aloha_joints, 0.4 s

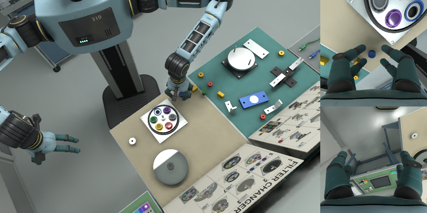R joints 109 41 -97 83 -76 98 132, 527 -214 234, 0 0 -100, 0 100 0, 112, tips 19 -66 131, 19 66 131, -19 66 131, -19 -66 131. L joints 97 73 -109 129 -97 79 -63, 370 260 59, 1 0 -100, -48 -88 0, 32, tips 19 24 131, 19 -24 131, -19 -24 131, -19 24 131. Torso joints 701. Base. Camera 827 139 995, -41 3 -91, 28 96 -10
[1.692, 1.281, -1.905, 2.251, -1.688, 1.372, -1.098, 0.29, 0.019, 0.024, 0.131, 0.019, -0.024, 0.131, -0.019, -0.024, 0.131, -0.019, 0.024, 0.131, 1.908, 0.719, -1.689, 1.452, -1.331, 1.704, 2.305, 1.00, 0.019, -0.066, 0.131, 0.019, 0.066, 0.131, -0.019, 0.066, 0.131, -0.019, -0.066, 0.131, 0.701, 0.000, 0.000, 0.000]

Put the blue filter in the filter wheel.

[1.667, 1.384, -1.941, 2.349, -1.751, 1.366, -0.474, 0.29, 0.019, 0.024, 0.131, 0.019, -0.024, 0.131, -0.019, -0.024, 0.131, -0.019, 0.024, 0.131, 1.903, 0.720, -1.692, 1.455, -1.335, 1.698, 2.306, 1.00, 0.019, -0.066, 0.131, 0.019, 0.066, 0.131, -0.019, 0.066, 0.131, -0.019, -0.066, 0.131, 0.704, 0.000, 0.000, 0.000]
